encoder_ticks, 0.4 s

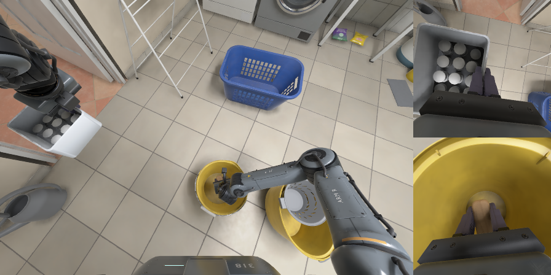R joints 56 22 -127 101 -23 -57 -45, 295 -77 207, 36 8 -93, 22 -97 0, 35. L joints 153 41 -141 120 -84 15 31, 446 377 743, 20 39 -90, 89 -45 0, 8. Torso joints 70. Base. Head 0 69. Camera 216 0 1097, 36 0 -93, 0 -100 0
2686,2300,599,3194,1781,1404,1531,35,3791,2520,447,3409,1095,2218,2398,8,70,0,0,2048,2048,2831

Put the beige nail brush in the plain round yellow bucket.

2548,2235,589,2934,1962,1514,1375,25,3790,2517,447,3405,1094,2220,2394,0,70,0,0,2048,2049,2830
